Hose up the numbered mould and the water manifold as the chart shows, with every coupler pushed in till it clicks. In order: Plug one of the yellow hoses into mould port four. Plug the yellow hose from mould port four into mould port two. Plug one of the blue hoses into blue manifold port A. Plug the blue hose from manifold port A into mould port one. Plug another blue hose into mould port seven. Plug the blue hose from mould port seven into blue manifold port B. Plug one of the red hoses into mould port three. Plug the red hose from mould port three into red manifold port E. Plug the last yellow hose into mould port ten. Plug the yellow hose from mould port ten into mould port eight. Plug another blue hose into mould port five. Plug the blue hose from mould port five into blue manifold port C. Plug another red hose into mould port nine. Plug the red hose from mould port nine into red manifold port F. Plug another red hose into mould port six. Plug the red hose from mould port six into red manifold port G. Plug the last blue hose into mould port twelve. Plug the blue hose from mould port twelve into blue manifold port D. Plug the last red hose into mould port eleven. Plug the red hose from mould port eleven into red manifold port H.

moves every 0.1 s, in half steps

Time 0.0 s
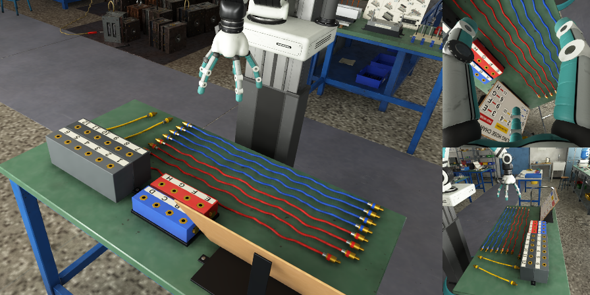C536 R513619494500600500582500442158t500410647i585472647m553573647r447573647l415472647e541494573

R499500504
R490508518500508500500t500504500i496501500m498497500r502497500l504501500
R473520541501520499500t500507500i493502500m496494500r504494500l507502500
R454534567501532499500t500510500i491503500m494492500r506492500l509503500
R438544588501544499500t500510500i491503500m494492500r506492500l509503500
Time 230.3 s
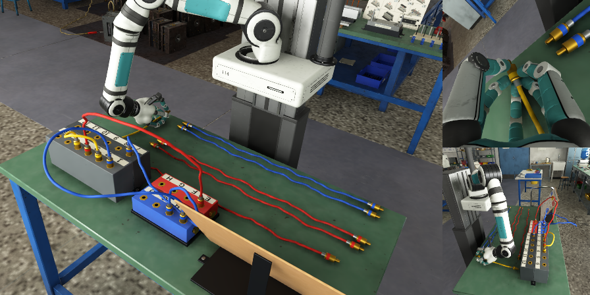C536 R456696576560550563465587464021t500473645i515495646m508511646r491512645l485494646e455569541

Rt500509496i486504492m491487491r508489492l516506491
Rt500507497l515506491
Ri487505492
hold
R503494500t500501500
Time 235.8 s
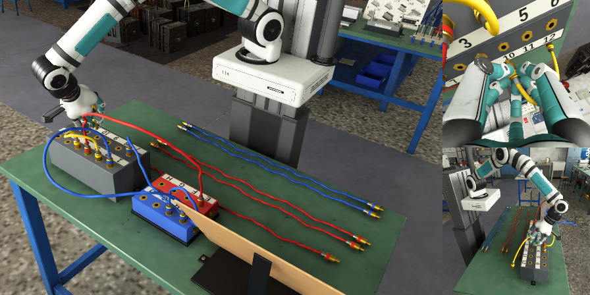C536 R413659502519582554526443578012t500481644i513494647m507508647r493509645l485494648e475548512

R501510501504500501500
R503520500507500504500
R503524500508500506500
R503522500507500507500
R503518500
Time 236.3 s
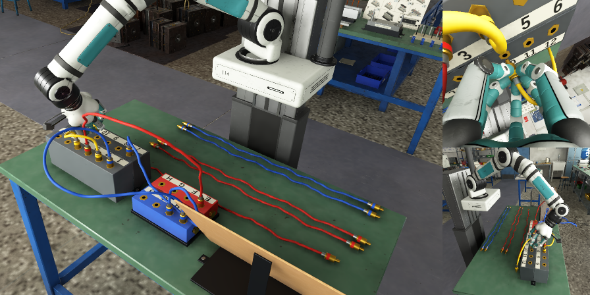C536 R413664501515580559528440575012t500481644i513494647m507508647r493509645l485494648e474551510

R503514503
R503512503
R501510501
R501510501
R501510501
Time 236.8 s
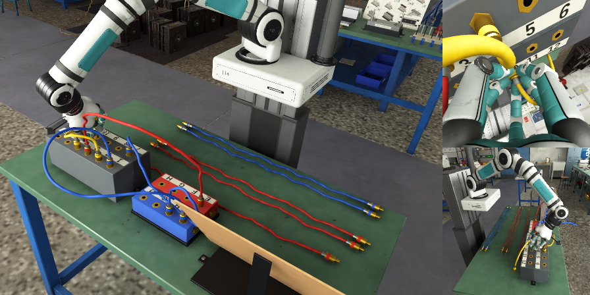C536 R413667501515580559529440575012t500481644i513494647m507508647r493509645l485494648e473553509

R503508503
hold
Rl519507489
hold
hold
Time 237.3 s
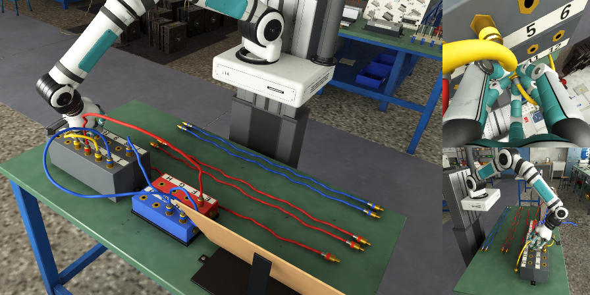C536 R413667501515580559529440575012t500481644i513494647m507508647r493510645l485494648e473554509

hold
hold
hold
hold
hold
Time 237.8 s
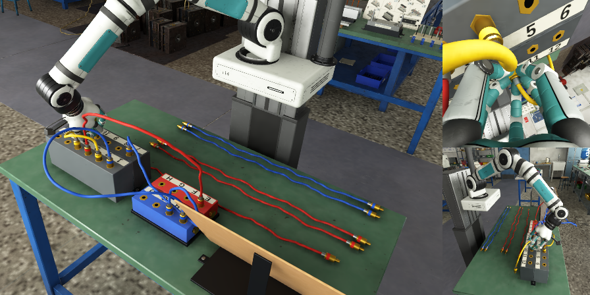C536 R413667501515580559529440575012t500481644i513494647m507508647r493510645l485494648e473554509

hold
hold
hold
hold
hold
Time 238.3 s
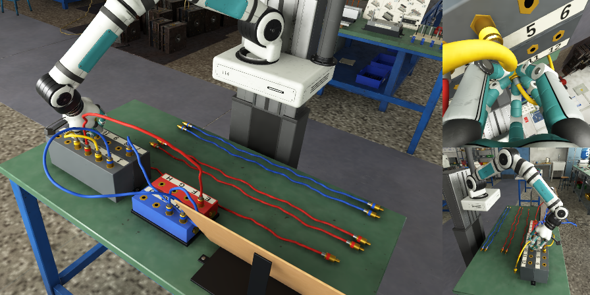C536 R413667501515580559529440575012t500481644i513494647m507508647r493510645l485494648e473554509

hold
hold
hold
hold
hold
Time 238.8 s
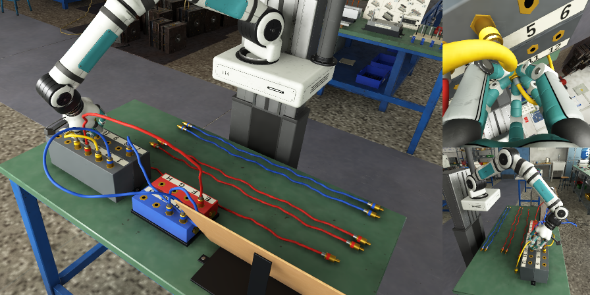C536 R413667501515580559529440575012t500481644i513494647m507508647r493510645l485494648e473554509

hold
hold
R501504501t500507496i479508486m487483486r511485489l523508486
R501506501503500500500t500516490i468512475m480474474r517476478l534512474
R501508501t500522486i461514465m476468464r521470469l541514464
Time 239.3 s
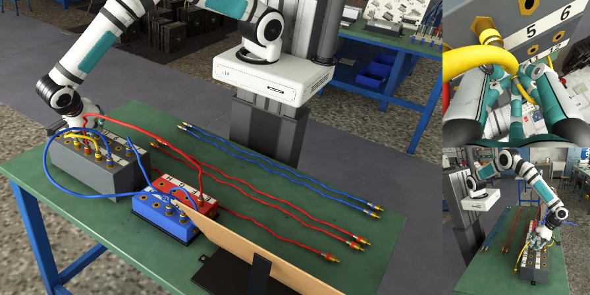C536 R413668501515579559529439574010t500482643i513494647m507508647r494509645l486495647e473554508

R503512503t500521486i461514464m476468463r521470468l541514463
R504514504
R504518504
R503522503
R504526504
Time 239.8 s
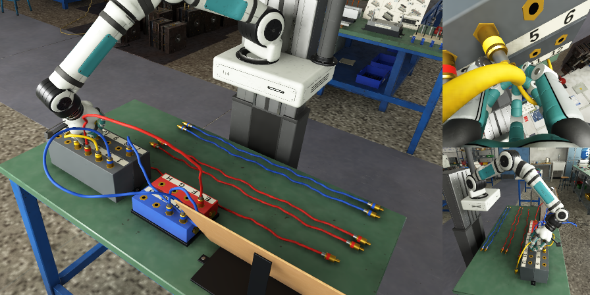C536 R413670501515579560529439574010t500484642i513495647m507509647r494510645l486496647e472556508

hold
R504518504499500499500
hold
hold
hold
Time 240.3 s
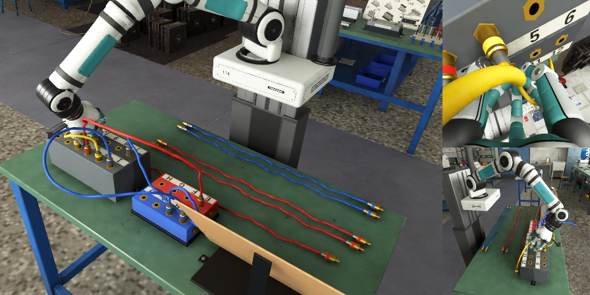C536 R413670501515579559529439574010t500484642i513496647m507509647r494510645l486496647e472556508

hold
hold
hold
hold
hold
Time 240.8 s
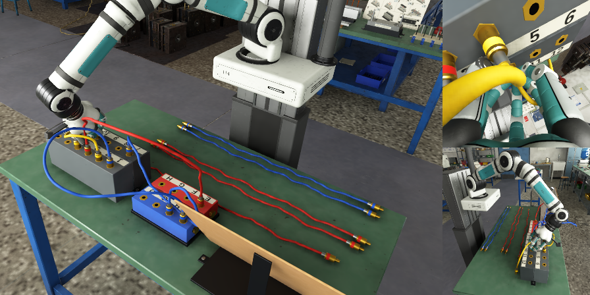C536 R413670501515579560529439574010t500484642i513496647m507509647r494510645l486496647e472556508

hold
hold
hold
hold
R503512503
R503508503
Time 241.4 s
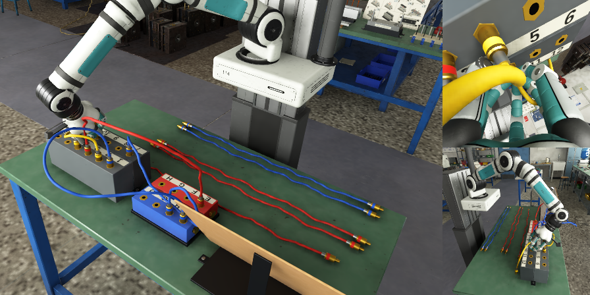C536 R413670501515579560529439574010t500484642i513495647m507509647r494510645l486496647e472556508

R503504503
R503500503
R503498503
R503496503
hold
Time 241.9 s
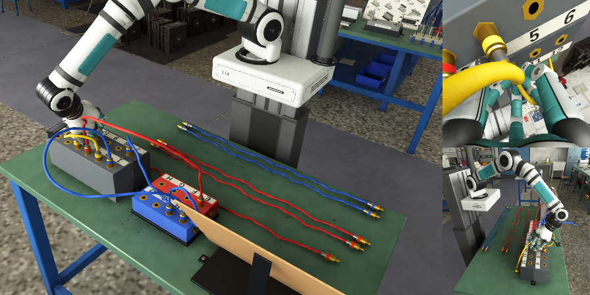C536 R413669501515579559528439574009t500484642i513495647m507508646r494509645l486495647e472555508

hold
hold
hold
hold
hold
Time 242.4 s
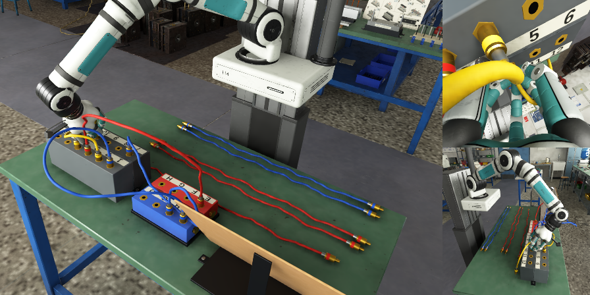C536 R413669501515579559528439574009t500483642i513494647m507508646r494509645l486495647e472555508

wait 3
Rt500519488i463514466m477469466r520471470l539513465
Rt500512493i474510479m484480479r513481482l528509478
Rt500500501i496503494m498499495r500499496l506502494
Rt500494504i509499499m506510500r493509501l493498499
Rt500493504i510498500m507512501r492511502l491498499
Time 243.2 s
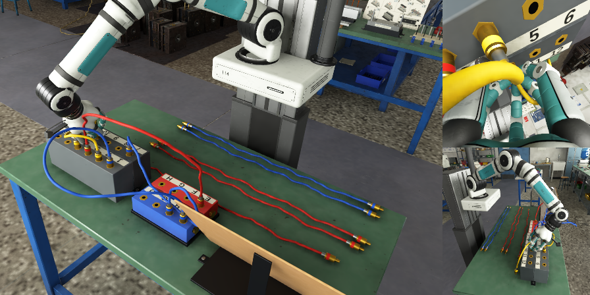C536 R413669501515579559528439574014t500482644i515495645m508510645r492511644l484495646e472555508

Rt500493504i510498501m508512501r492510502l491497500
Ri505499502m506509501r496505502l495498501
Rt500499500r499501500l499499500
Rt500501499i499500500r501499500l501500500
hold
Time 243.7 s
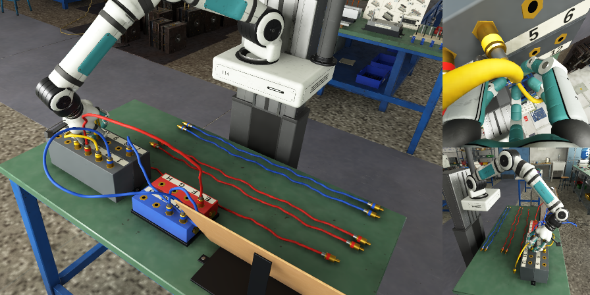C536 R413669501516579559528439574035t500476647i523493647m517523647r486520647l477492646e472555508

R503500503m498498500
Rm497497500
Rm497496500
hold
hold
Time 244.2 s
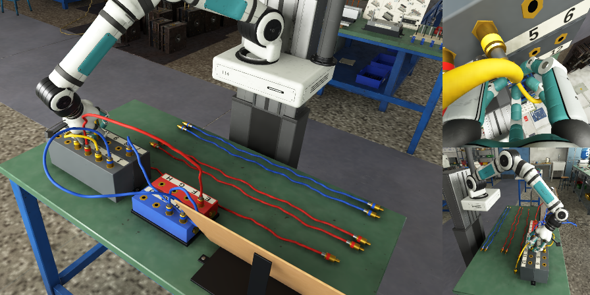C536 R413669501516579559528439574032t500476646i522493646m514520647r486519646l478493646e472555508

hold
hold
hold
hold
hold
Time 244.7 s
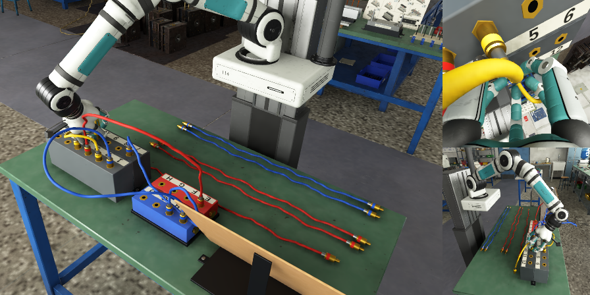C536 R413669501516579559528439574031t500476646i522493646m514519647r486519646l478493646e472555508

R503468503t500497500i503499500m502503500r498502500l497499500
R503436500497500500500t500495500i505498500m503505500r497504500l495498500
R500418494484500504500m504505500
R497416489472500508500m503505500
R496422484462500509500m501504500
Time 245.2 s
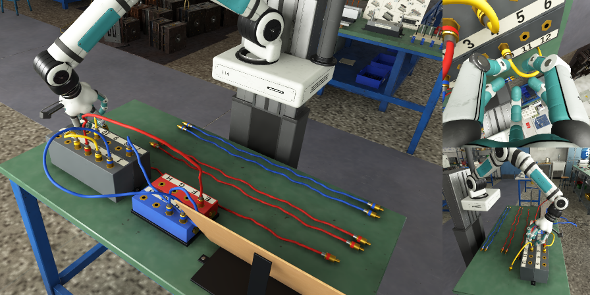C536 R412654500513586550530448580041t500472646i527491646m517523646r484523646l473491646e478542513

R497436486456496509500m500501500
R504452507456480504500
R515466530462460498500m499499500
R528486554470440493500
R534500570477426491500
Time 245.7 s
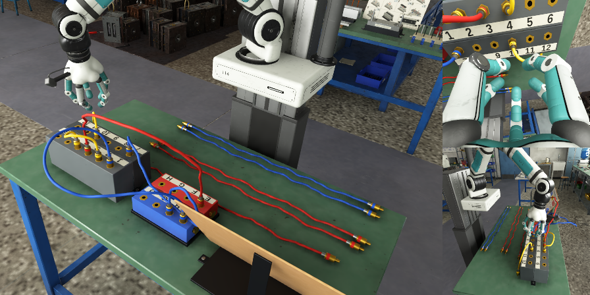C536 R414643503504598519504481598042t500471646i527491646m517524646r483523646l473491646e490524528

R536508574482420493500
R534512573485420493500
R533514571487422496500
R532518567487424498500
R529520561487426498500
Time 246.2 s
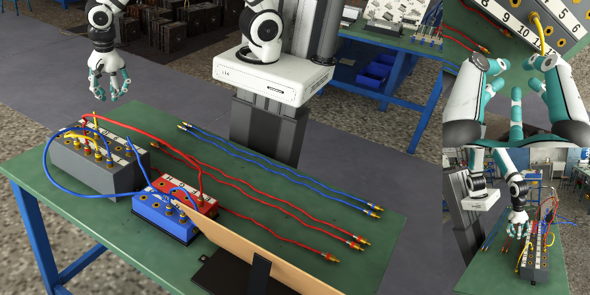C536 R423646521500600505436496577042t500471646i527491646m517524646r483523646l473491646e499516539

R528522557489428500500
R526522553490428504500
R525524551490430507500
R525526548491432506500
R523526547493436507500
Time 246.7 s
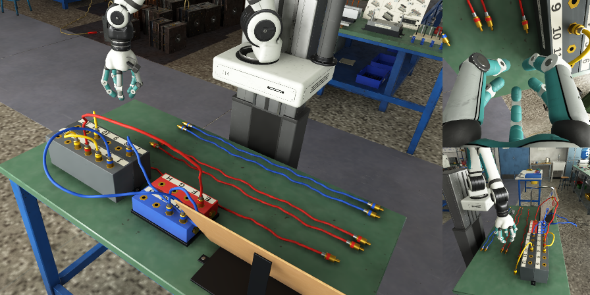C536 R430653535497600494402498522042t500471646i527491646m517524646r483523646l473491646e501514547

R523524547491438508500
R523524547493438510500
R522524546494438511500
R522524543494440511500
R522524543494440511500
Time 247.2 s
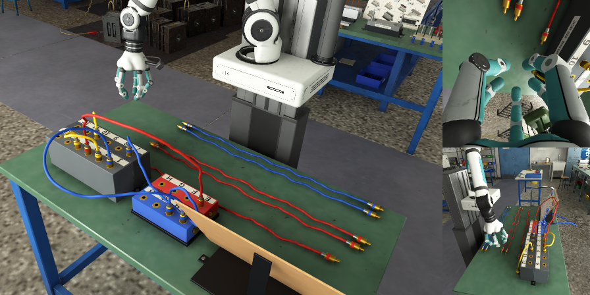C536 R435659546494599484407489466042t500471646i527491646m517524646r483523646l473491646e500515553

R522524543496442513500
R521522544496442515500
R522524543496442515500
R522526543496444515500
R521528541497444517500
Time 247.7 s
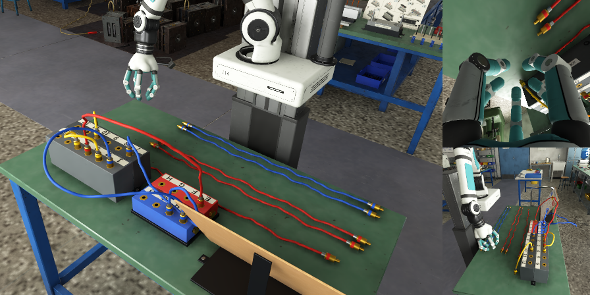C536 R440666557492597475439475424042t500471646i527491646m517524646r483523646l473491646e497517562

R514538531497448517500
R503552511497458514500
R485552484498472510500
R467536454
R456522434
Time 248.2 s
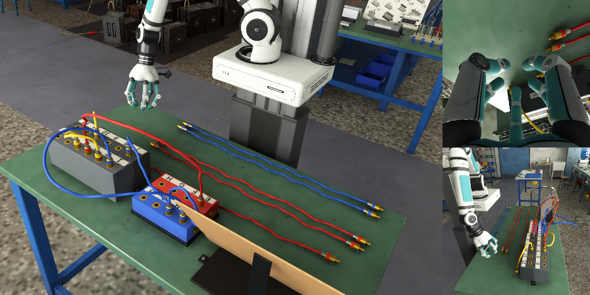C536 R438677556490595470469469410042t500471646i527491646m517524646r483523646l473491646e486525565

R453516429
R456512434
R461510443
R472508460
R490504481
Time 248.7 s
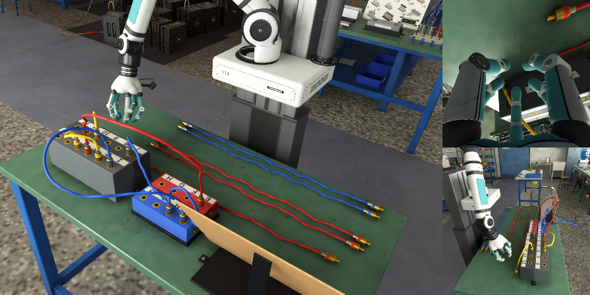C536 R426681540491595471469469410042t500471646i527491646m517524646r483523646l473491646e479530556

hold
hold
hold
R501480501
R501458501
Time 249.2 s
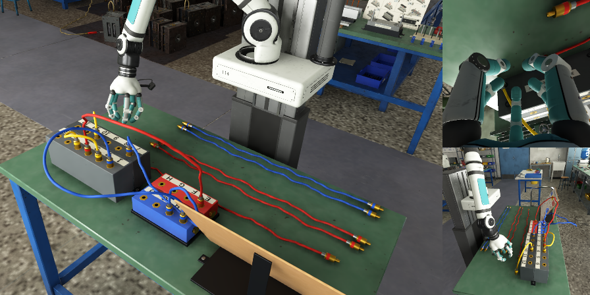C536 R426679540490595470469469410042t500471646i527491646m517524646r483523646l473491646e480529556

R504442501
R504436501
R503442500
R503456500
R503476500
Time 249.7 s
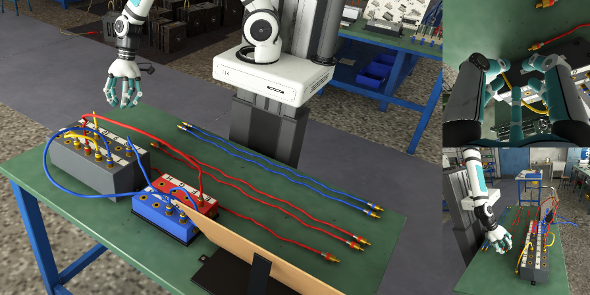C536 R426664540490595471469469410042t500471646i527491646m517524646r483523646l473491646e491520555

hold
hold
hold
R489526508498508507500i499500500
R476550515497516514500t500505498i492503497m496494497r505494497l507503497
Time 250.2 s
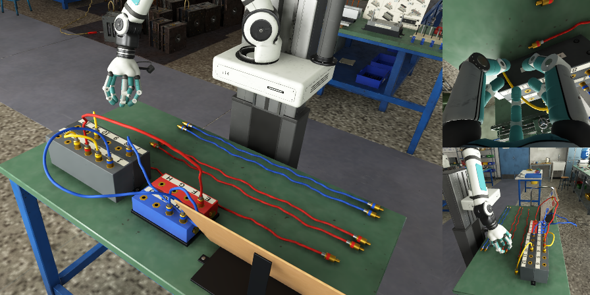C536 R425665540487595470468468411042t500471646i527491646m517524646r483523646l473491646e490521555

R467560512497520517500t500501500i499501500m500499500r501499500l500501500
R465556507497520517500t500503499i496502498m497496498r503496498l504502498
R465552501498518516500t500497502i503499502m502503502r498502502l497499502
R466548497497516514500t500501500i499500500m499499500r501499500l501500500
R477534497498512510500t500507497i490503496m495492496r506492496l509503496
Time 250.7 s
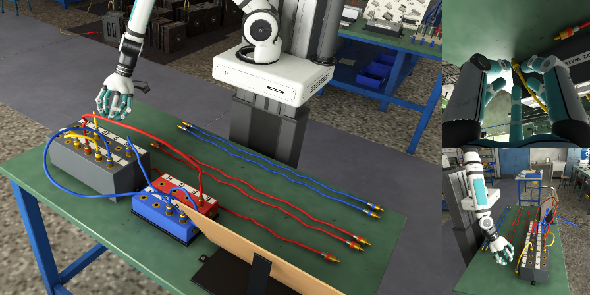C536 R414679541470591471458460418037t500473646i525492646m516522646r485521646l475492646e478530556

Rt500500501i501499501m500500501r499501501l500500501
Rt500498502
Rt500496502
R503500500i503499501l497499501
Rm501501500r499501500
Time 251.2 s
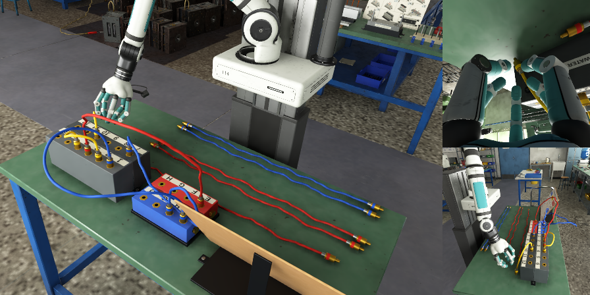C536 R413681541467590472457459419037t500473647i525491647m515521647r484522647l475492647e477532556

hold
R501500499
hold
hold
hold
R496514496496492507500t500501500i499501500l501500500
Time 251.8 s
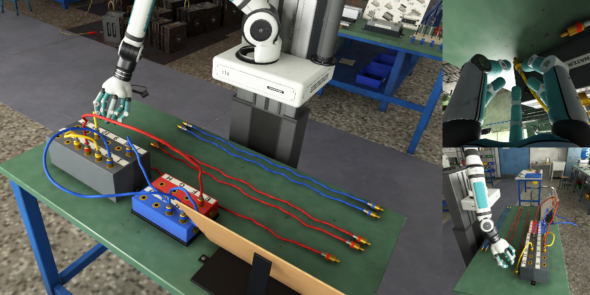C536 R412681540467590471458459419038t500473647i525491647m516522647r484522647l474492647e477532556

R487528493496486513500t500504499i494502498m496495498r504495498l506502498
R483530488497490511500t500502500i498501500m499499500r501499500l502500500
R483522486t500504499i495502498m497496498r503496498l505502498
R486518480499498501500t500499501i502500501m501501501r499501501l499500501
R489518480
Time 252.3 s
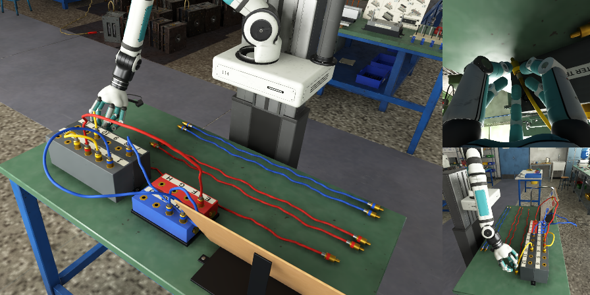C536 R407688536464587467466455418031t500476647i522493646m514519646r486519646l478493646e471539556

R490518484t500498500l498499501
R494520491t500499500i501499500
R496520496
R497520500
R499512501
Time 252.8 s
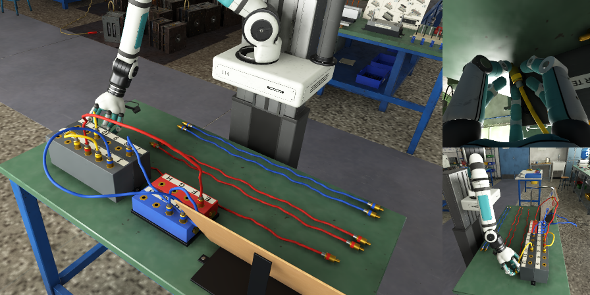C536 R405693534464587467466455418034t500475647i524492646m515520647r485520647l477492647e467544554

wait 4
R504500501r500501500
hold
R504498501
hold
hold
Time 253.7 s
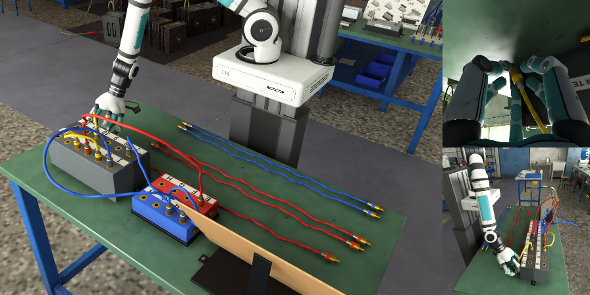C536 R405693534464587467466455418034t500475647i524492646m515520647r485521647l477492647e467544554

hold
R501500499t500504500i497501500m498497500r502497500l503501500
R500500497t500505500i496502500m497496500r503496500l505502500
R499502496t500505500i495502500m497496500r503496500
R499502496t500505500i495502500m497496500r503496500l505502500
Rt500505500i495501500m497496500r503496500l505502500
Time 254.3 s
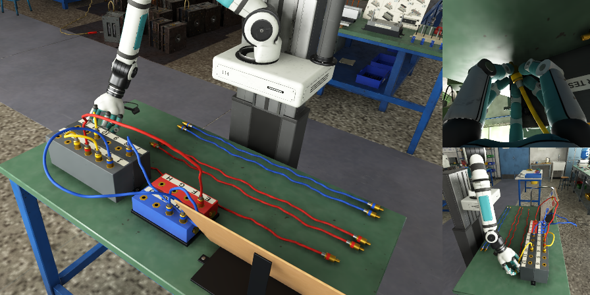C536 R404694533464587467466455418022t500481647i518494647m511516647r489515647l482494647e467544554

Rt500505500i495501500m497496500r503496500l505502500
Rt500506500i495502500m497495500r503496500l505502500
Rt500501500i495502500m499499500r501499500l506502500
Rt500500499i495502500m499500499r500500499l506502500
R506496500500502500500t500505498i496501498m496495497r504495498l504501498
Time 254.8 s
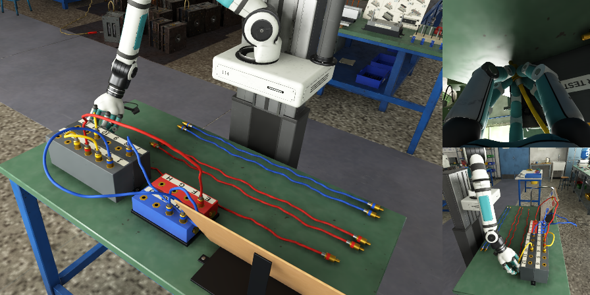C536 R404694533464587467466455418018t500485647i514496648m510514648r490514647l486496649e467544554

R520478506501508496500t500509496i491503494m492489494r507490494l510503493
R534458509504512490500t500512494i485505490m489485490r510486491l515504489
R538450505504516487500t500511494i484505490m489485490r511486490l516505489
R538454496504516485500t500511494l515505490
R537458492504516485500
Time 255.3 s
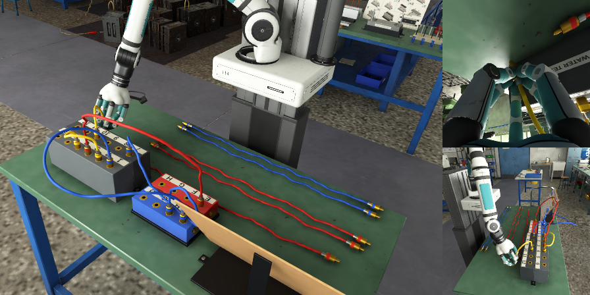C536 R413683534470592474451462422013t500487646i513495647m509512647r491512647l488496647e475534551

R533462491504516485500
R528468489503516486500
R527470488504514487500
R528472486504514487500
R528472486504516490500
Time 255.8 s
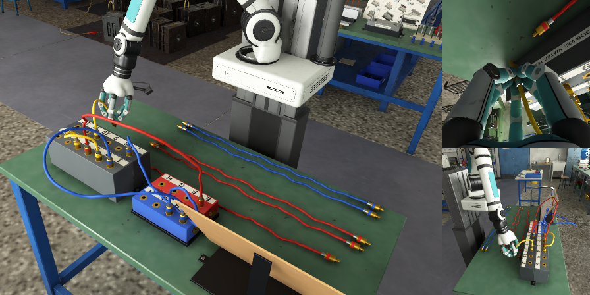C536 R420674530478596482436472428012t500487646i513495647m509512647r491512647l488496647e484525547

R528472486504518490500l514505491
R529472483504516490500
R531472483504518490500
R537466475503526492500
R546460467503532494500
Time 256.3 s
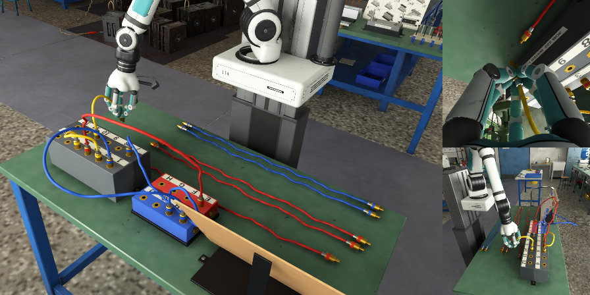C536 R428665525483598490421480442012t500487646i513495647m509512647r491512647l488496647e493519543

R546462461503534497500
R542466460501534504500
R536472462500532508500
R527484465498528510500t500512493i486505491l513505492
R516494468496526513500
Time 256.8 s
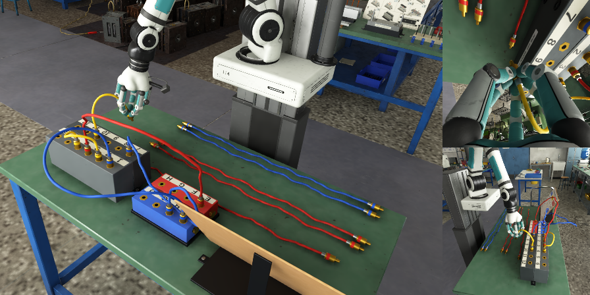C536 R437658514475597496409475466012t500487646i513496647m509512647r491512647l488496647e507512538

R512498472494522511500
R510498476496518510500
R509498477496516510500
R507498479496514510500
R505500479496514510500
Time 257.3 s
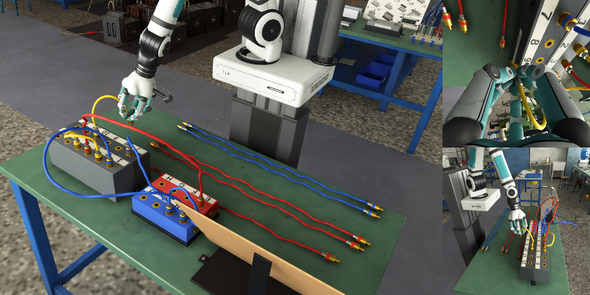C536 R439658507465594498408465482012t500487646i513496647m509512647r490511647l488496647e510512535

R503502477494512511500
R502502476494512511500
R502502476494512511500m490485490r512488490l512506493
R500502475493514513500
R495502466493514515500
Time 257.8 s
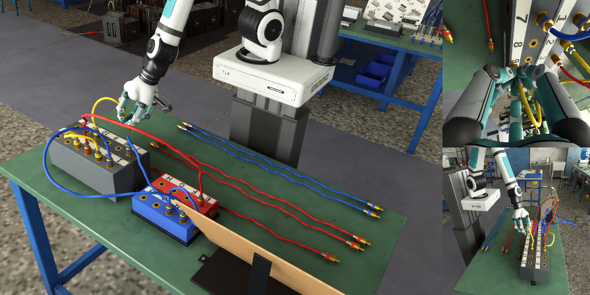C536 R439658500455589497411455495012t500488646i513496647m509512647r490512647l487496647e510512531

R486504455490514518500
R482504447490512518500
R482502450491512514500
R488502470494508508500
R494500491i487504492r513488490
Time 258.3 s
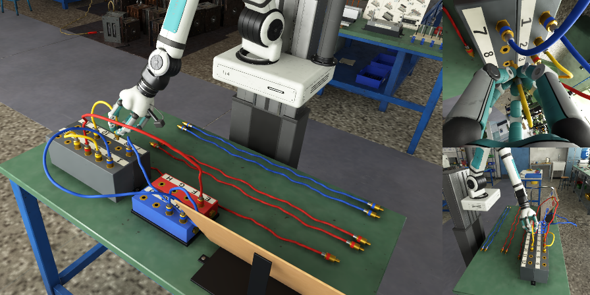C536 R434658488444583497417444507012t500488646i513496647m509512647r490512647l487496647e508516523

R500500503
hold
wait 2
Rt500513493m491484489l511506493
R498504507
hold
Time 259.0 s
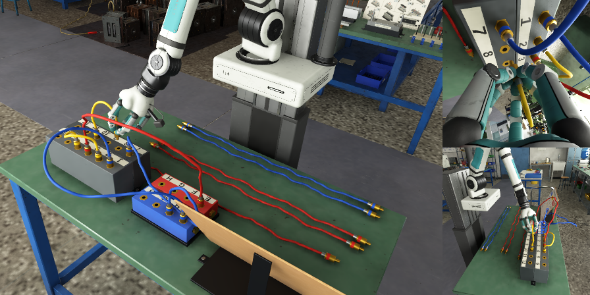C536 R434658488444583497417444507012t500488646i513496647m509512647r491512647l487496647e507516523

hold
hold
R501510501503500500500
R500518500506500497500
R500522500506500497500
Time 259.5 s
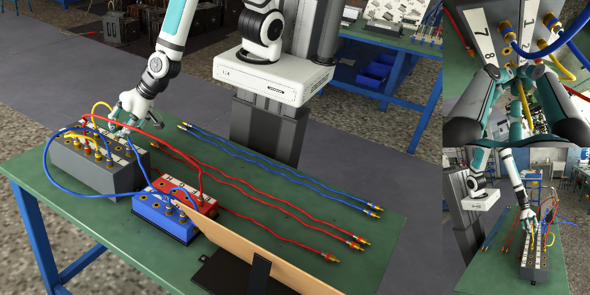C536 R434660488445583499417445506012t500488646i513496647m509512647r491512647l487496647e506517521

R500522500507500499500
R501524501507500499500
R500522500506498497500t500511494i485505491m489486490r510487491l516505490
R500516503
R501510507503500500500
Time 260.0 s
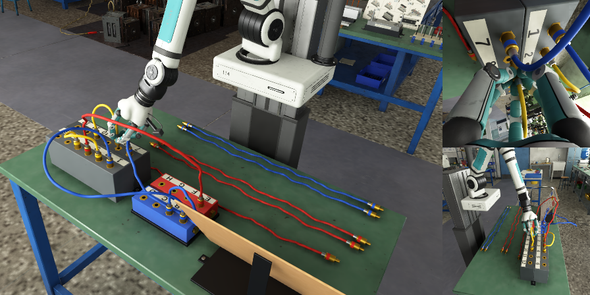C536 R434665487447585502415447503012t500488646i513497647m508513647r490511647l488495647e503520518

hold
hold
R497506508508498500500
R497508508513498499500
R498514507511500497500
